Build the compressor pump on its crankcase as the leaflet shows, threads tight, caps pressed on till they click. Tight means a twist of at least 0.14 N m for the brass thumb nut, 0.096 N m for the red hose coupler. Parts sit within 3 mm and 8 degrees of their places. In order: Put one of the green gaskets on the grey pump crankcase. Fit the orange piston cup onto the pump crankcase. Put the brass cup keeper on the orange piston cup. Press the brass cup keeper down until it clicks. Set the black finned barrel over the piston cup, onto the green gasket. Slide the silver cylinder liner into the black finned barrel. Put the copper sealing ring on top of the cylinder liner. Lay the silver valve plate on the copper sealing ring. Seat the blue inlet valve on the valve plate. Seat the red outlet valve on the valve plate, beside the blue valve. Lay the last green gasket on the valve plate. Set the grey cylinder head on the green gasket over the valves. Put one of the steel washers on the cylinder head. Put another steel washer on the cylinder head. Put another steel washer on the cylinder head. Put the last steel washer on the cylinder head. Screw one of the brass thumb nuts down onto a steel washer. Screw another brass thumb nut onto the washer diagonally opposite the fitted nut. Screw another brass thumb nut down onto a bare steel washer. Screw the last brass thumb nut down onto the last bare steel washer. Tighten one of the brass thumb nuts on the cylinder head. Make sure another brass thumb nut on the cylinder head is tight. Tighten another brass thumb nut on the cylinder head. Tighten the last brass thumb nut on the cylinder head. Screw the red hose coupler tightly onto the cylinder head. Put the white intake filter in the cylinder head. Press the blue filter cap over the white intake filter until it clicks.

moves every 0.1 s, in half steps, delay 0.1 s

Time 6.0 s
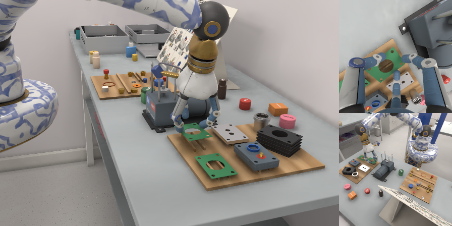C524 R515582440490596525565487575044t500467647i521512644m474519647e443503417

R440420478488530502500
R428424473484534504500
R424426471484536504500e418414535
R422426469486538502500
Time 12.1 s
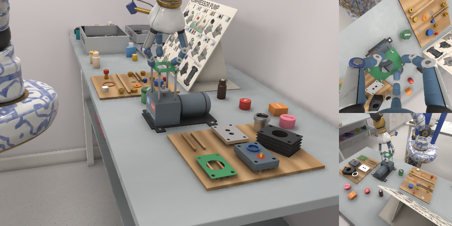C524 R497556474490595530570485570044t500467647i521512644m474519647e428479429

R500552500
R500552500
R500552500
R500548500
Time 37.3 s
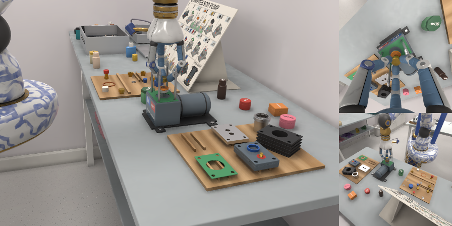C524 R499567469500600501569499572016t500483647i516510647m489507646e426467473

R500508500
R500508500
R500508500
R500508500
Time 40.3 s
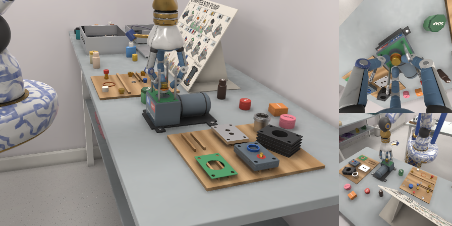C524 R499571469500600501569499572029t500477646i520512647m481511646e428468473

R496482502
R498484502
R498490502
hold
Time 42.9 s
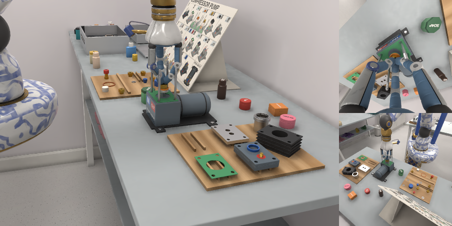C524 R498568470501600501569499572000t500492647i506503647m494503647e427467473

hold
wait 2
R500504498t500504497i492496496m507496496
R502482498t500489500i507505500m493505500
R502446498t500474501i527516501m473516501
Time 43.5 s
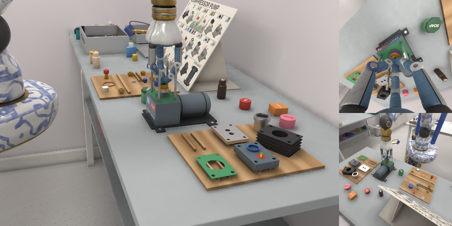C524 R498568470500600501569499572000t500492647i506503647m494503647e426467473

R500420504500502500500t500464501i534520500m465520500
R506422522500514502500t500468499i531518499m469518499
R514440544500528502500
R521476568500544500500t500492499
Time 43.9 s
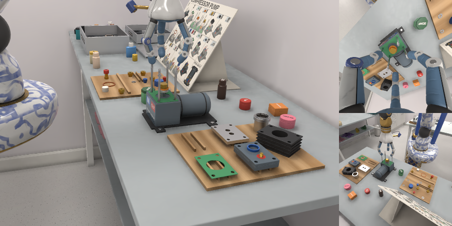C524 R500552473500600500574500567072t500456647i537521647m462522647e422465473

R525508586500556500500
R529524592500560502500
R529528592500562500500
R527528592500562500500
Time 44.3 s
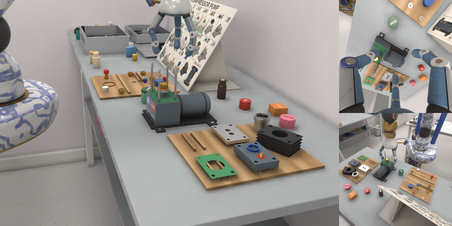C524 R505554491499600499595501530082t500451647i543524646m457525646e427468480

R527528590500560500500
R525526584500556498500
R523522576502550498500
R518516558502538500500
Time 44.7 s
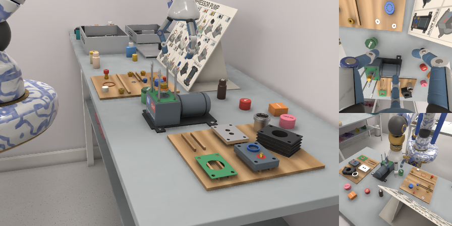C524 R511560511499600499599501486083t500451647i543525646m457525646e434475491

R512512538502526500500
R506506520500514498500
hold
hold
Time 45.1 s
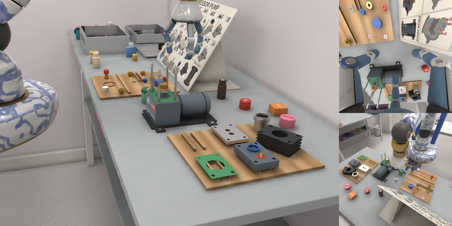C524 R513562518499600499595501469083t500451647i543525646m457525646e438480497

hold
hold
B500499499
B501495492
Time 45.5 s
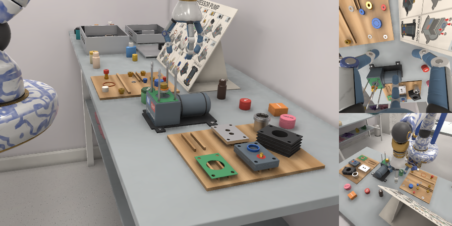C524 R513562518499600499595501469083t500451647i543525646m457525646e438480497

B502488478
B504479462
B505471448
B505466439
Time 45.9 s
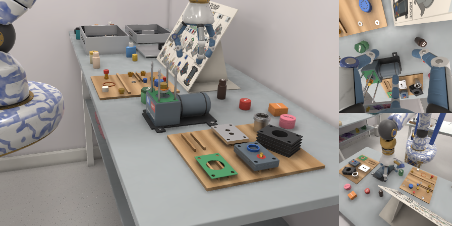C524 R523562502499600499592500461083t500451647i543525646m457525646e444480490

B505463434
B505462432
B505463434
B505467440
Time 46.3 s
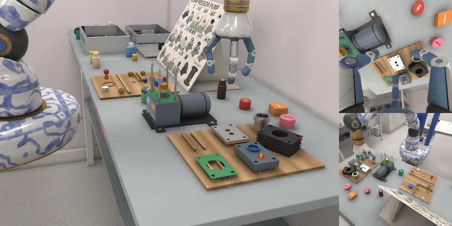C524 R542562460499600499582501443083t500451647i543525646m457525646e461480465

B504473450
B503480464
B502488479
hold
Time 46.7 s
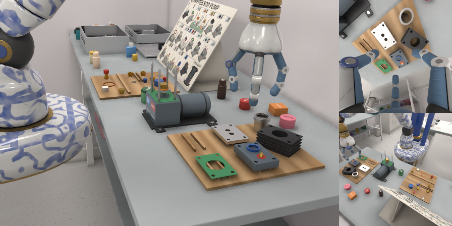C524 R549562430499600500574501433083t500451647i543525646m457525646e471480444

hold
hold
hold
hold
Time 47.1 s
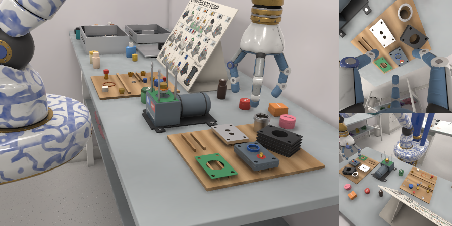C524 R549562430499600500574501432083t500451647i543525646m457525646e472480442

hold
R511506506
R526514510
R541524517
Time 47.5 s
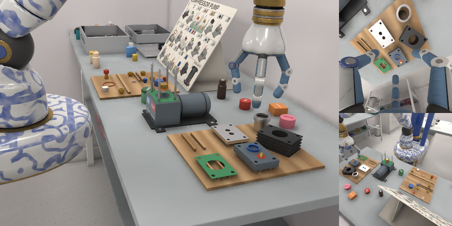C524 R551563430499600500574501432083t500451647i543525646m457525646e473481442

R549528522501498497500
R552528523
R547526521
R535520515
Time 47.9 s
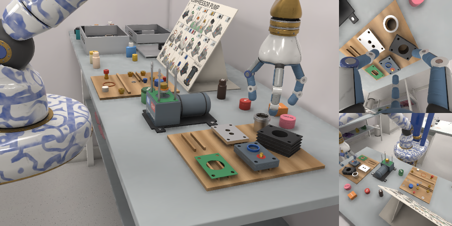C524 R560568434499600500574501433083t500451647i543525646m457525646e481490443

R526514510
R513508505
hold
hold
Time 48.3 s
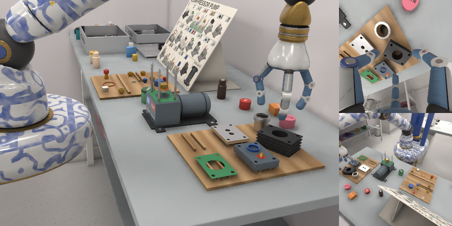C524 R566572437499600500574500433083t500451647i543525646m457525646e486497443

hold
R497516497
R495532494
R496540495
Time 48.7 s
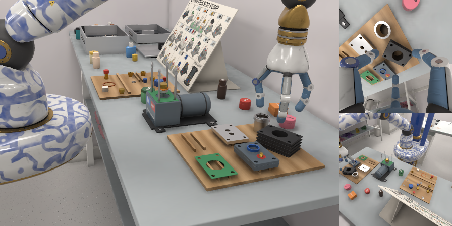C524 R566574437500600500574500433083t500451647i543525646m457525646e486497443

R496544495
R498546496
R500544500
R500540500
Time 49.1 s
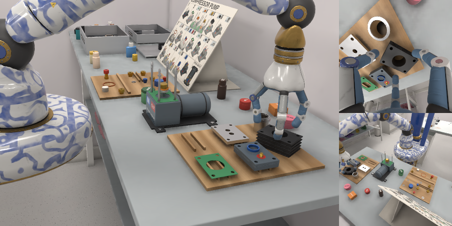C524 R565584436500600500574500433083t500451647i543525646m457525646e487499443

R500530500
R500516500
hold
hold
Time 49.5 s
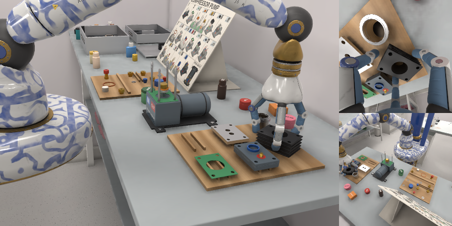C524 R565590436500600500574500433083t500451647i543525646m457525646e489501443

hold
Rt500506500i495497500m505497500
Rt500511500i490494500m510494500
Rt500512500i489494500m510494500
Rt500512500i490494500m510494500
Ri496498500m501500500
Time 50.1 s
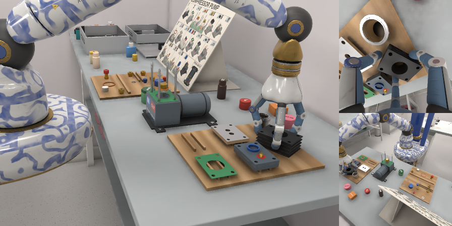C524 R565590436500600500574500433066t500460647i536520647m464521646e489501443

Rt500505498i493497498m507496498
Rt500509497i487493496m514492496
Rt500512495i482490494m519489494
Rt500512496m518490495
Rm518491495
Ri483492495
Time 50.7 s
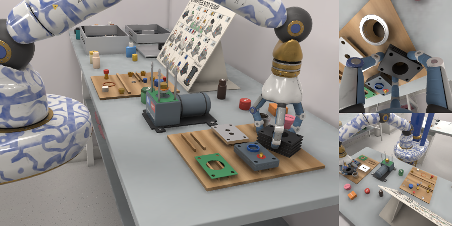C524 R565590436500600500574500433061t500464646i534519646m465519646e489501443

Rm518492495
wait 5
R499476498
R497454499t500511497i482493495
R485434500500502500500
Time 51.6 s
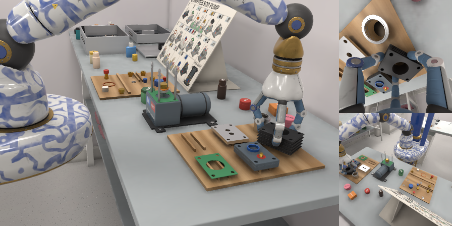C524 R565588436500600500574500433061t500464646i534519646m465520646e488500443

R470422501500504500500
R452418500500504500500
R441420500500506500500
R433424502501506502500
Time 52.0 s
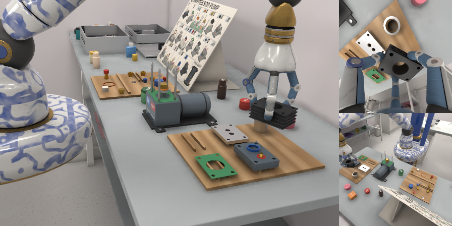C524 R557570436500600500572500431061t500464646i534519646m465520646e480489444

R428428506501506502500
R423436515501510502500
R419446524501516502500
R416460532498518501500
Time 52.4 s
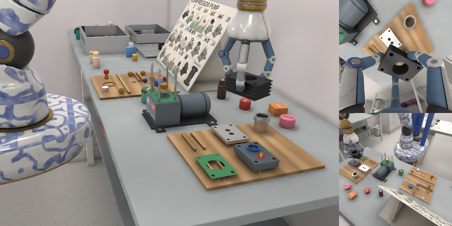C524 R541556438500600501567500426061t500464646i534519646m465520646e465474445

R413472542498520501500i481493495m519493495
R411480547501522502500
R411484547501522502500
R412484549499522503500
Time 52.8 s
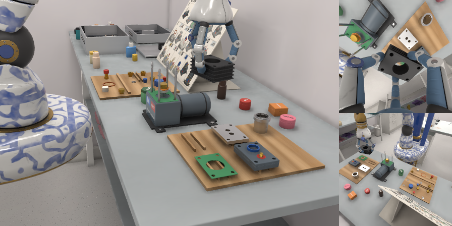C524 R524551445501600500557500418061t500464646i534519646m465520646e446464445

R414484548499522503500
R420486545501522502500
R428488539501520502500
R444490532501514502500
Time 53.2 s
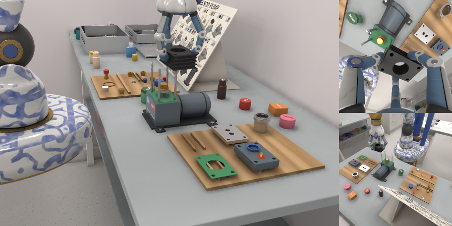C524 R503547456500600500540500408061t500464646i534520646m465520646e429459441

R462492522501508502500
R481494511501504502500
hold
hold
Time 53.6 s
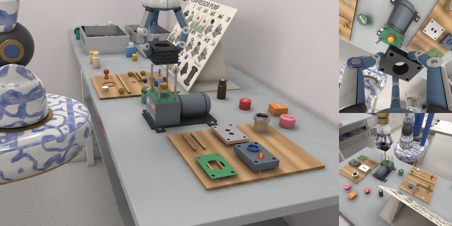C524 R496546460500600500535500406061t500464646i534520646m465520646e422458437

R500498500i480494494
R499498503
R500502515
R503508527498502501500
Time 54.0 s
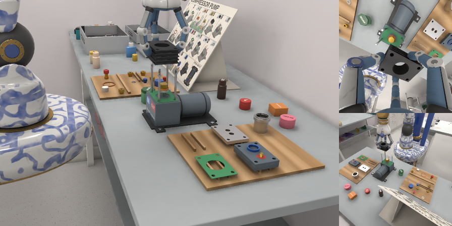C524 R496546461500600500535500406061t500465646i533520646m465520646e422458438

R504510538497502499500
R505510544497500499500
R502510539497500499500
R502508528t500509498m520493494
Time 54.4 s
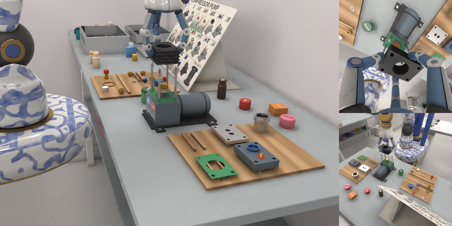C524 R497549469500600498534498406061t500465646i533520646m465520646e426459441

R500502515
hold
hold
hold
R501500497
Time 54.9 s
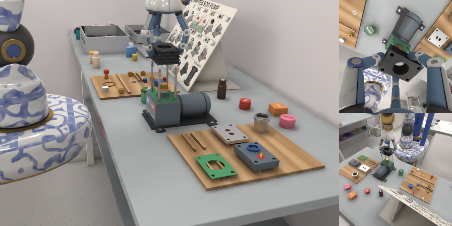C524 R497550472500600498534498406061t500465646i533520646m465521646e427459443

R501506497
R500508500
R500508500
R499508498
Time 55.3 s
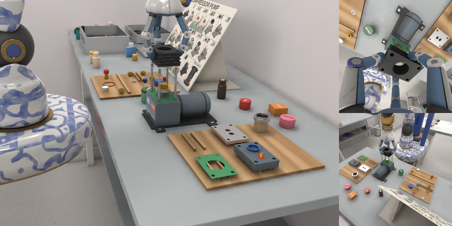C524 R497551472500600498534498406061t500465646i533520646m465521646e427459443

R499506498
R500506500t500508498m520494494
R501506502
R500504500
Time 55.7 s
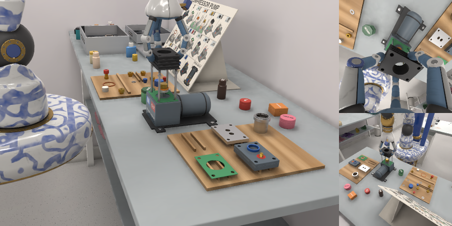C524 R497553472500600498534498406061t500465646i533520646m465521646e428459443

hold
hold
hold
R500516500497498499500
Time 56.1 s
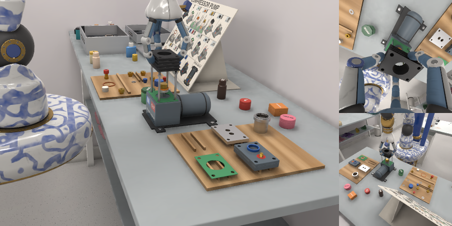C524 R497554472500600498534498406061t500465646i534520646m465521646e428459443

R500532500
R500540500
R500542500
R500546500
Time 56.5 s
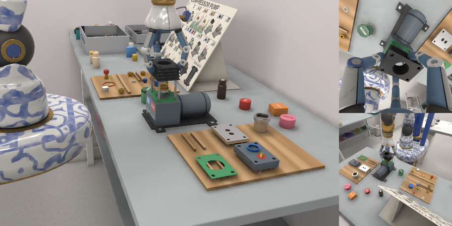C524 R497560472500600497535497406061t500465646i534520646m465521646e431460445

R500544500
R500536500
R500526500
R500520500
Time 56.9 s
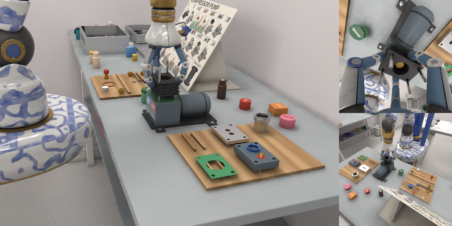C524 R497571472500600497535497406061t500465646i533520646m465521646e435461448

R500516500
R500508500
hold
hold
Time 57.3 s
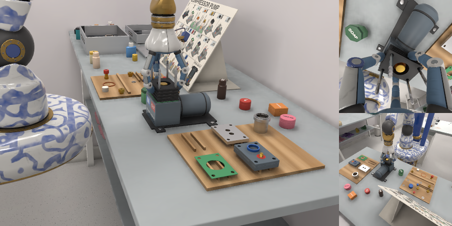C524 R497574472500600497535497406061t500465646i533521646m465521646e437462450

R500500500t500503499i490496498m511497498
Rt500501500i499500500m501500500
Rt500499500i501500500m499500500
Rt500498500i501501500m499501500
Rt500497500i501501500m499501500
Rt500497500i502501500m498502500
Rt500492500i506503500m495503500
Ri505502500m495503500
Ri503501500m497501500
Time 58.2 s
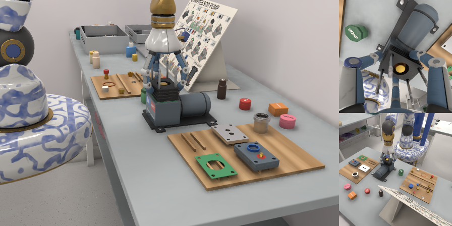C524 R497574472501600497535497406072t500458646i538523647m460524646e437462450

Rt500497500m500499500
Rm502498500
hold
R500488500
R500468500
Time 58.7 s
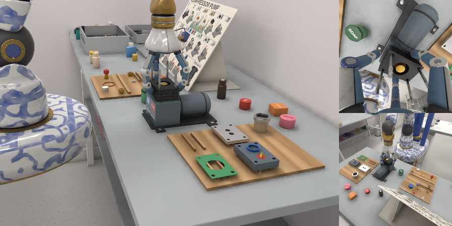C524 R497574472500600497535497406077t500454646i540523647m460523646e437462450

R500446500
R499428498
R500428500
R500444500
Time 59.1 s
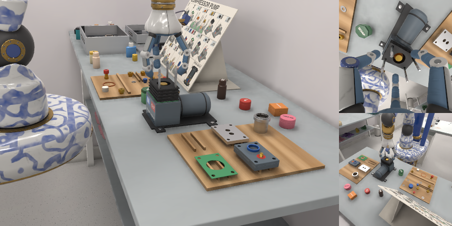C524 R497561472501600497535497406076t500454646i540523647m460523646e431460446

R500466500
R500486500
hold
R500500500
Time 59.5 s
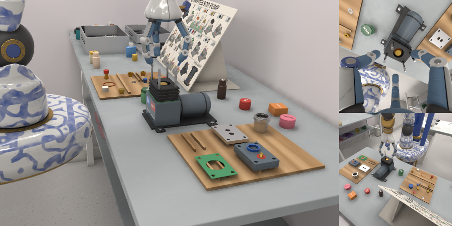C524 R497554472501600497535497406076t500454646i540523647m460523646e428459444

hold
R508492499500492500500t500505500i495497500m505497500
R524482494501478502500t500511500i490494500m510495500
R544476486501462502500t500508500i493496500m507496500
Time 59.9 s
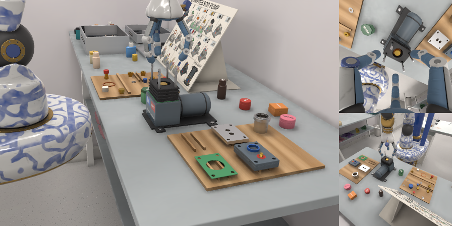C524 R499553472501600497539497408072t500456646i538522647m462522646e429459444

R566476481501444502500t500504500i495497499m505497499
R580492477500430500500t500501500i499499500m501499500
R586520476500424500500i498499500m502499500
R588538476500422500500t500506499i492495498m507496498
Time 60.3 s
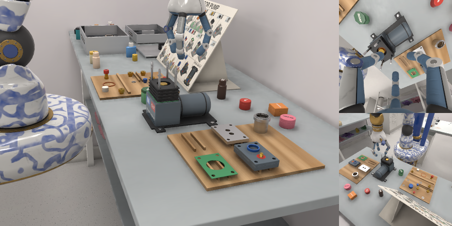C524 R514550468500600498576499435058t500463646i532519646m468518646e437461447

R590544475500422500500t500501500i499499500m501499500
R588544476500422500500t500502500i497498500m503498500
R586544476500422500500t500507499i492496498m508495498
R588546476500422500500t500501500i499499500m501499500
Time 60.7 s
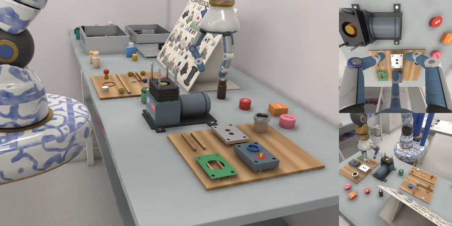C524 R531559463499600498598500482052t500465646i529516646m471516646e455469450

R588546476502422499500i502501501m498501501
R583542475501424497500t500497501m495503502
R578538478501430497500
R565532484501442497500
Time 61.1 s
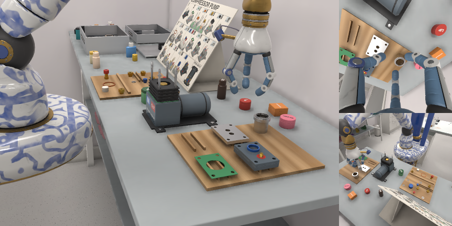C524 R550569458499600499592501540049t500467646i528516646m472516646e473482447

R547524487501458497500
R527514492499474498500
R512506497
hold
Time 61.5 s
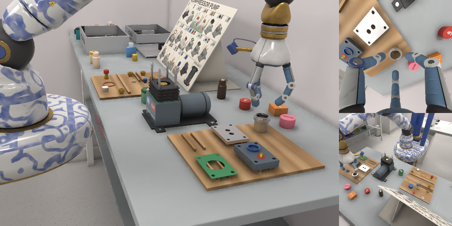C524 R561574455499600500573501568051t500466646i529517647m471516647e483492444

R498500501500500500500
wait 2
R500498500
R500500500
R499512498
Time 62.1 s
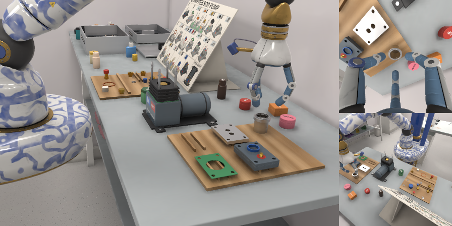C524 R561574455500600499573501569051t500466646i529517647m471516647e483493444

R497526499
R497536499
R499538498
R500532500
